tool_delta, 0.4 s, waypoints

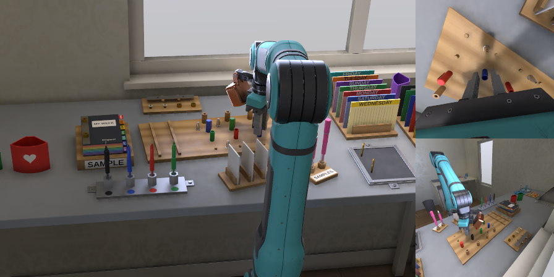R 184 1008 1708, 0 100 0, -54 0 -84, 26. Camera 1047, 2 52 85, 100 -3 0

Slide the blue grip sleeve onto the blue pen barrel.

R500500500500500500474
